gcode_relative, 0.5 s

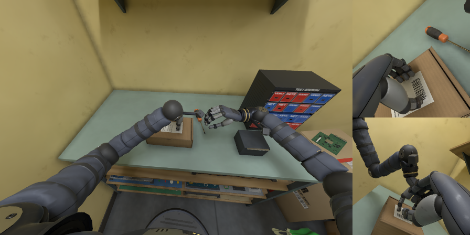R 495 -98 171, -17 76 -63, -1 63 77, 19, tips 15 30 124, 21 63 125, 4 63 126, -12 64 122, -27 66 109. L 542 46 100, 0 0 -100, -100 -1 0, 44, tips 15 -17 124, 21 -76 125, 4 -77 125, -12 -77 121, -28 -79 109. Base. Head 7 46. Camera 130 10 576, 69 8 -72, 12 -99 0

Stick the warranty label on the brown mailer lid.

T1 G91 G1 X0.0 Y0.0 Z0.0 A0.0 B0.0 C0.0 S18.3
T2 G91 G1 X-0.1 Y-2.1 Z-12.7 A0.0 B0.0 C0.0 S44.9
